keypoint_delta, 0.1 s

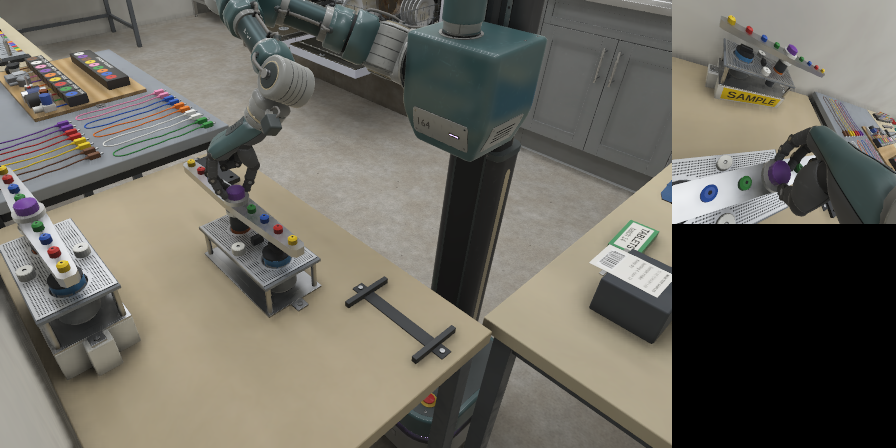R -187 497 764, 0 100 0, -100 0 -3, 20, tips 5 30 122, 26 66 125, 2 65 124, -10 40 60, -21 40 54. Base. Camera 1458, -1 60 80, 100 1 0

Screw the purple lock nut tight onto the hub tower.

R500498500485501494515501505t519526491i496487495m504490496r500500498l500500498 B500500499
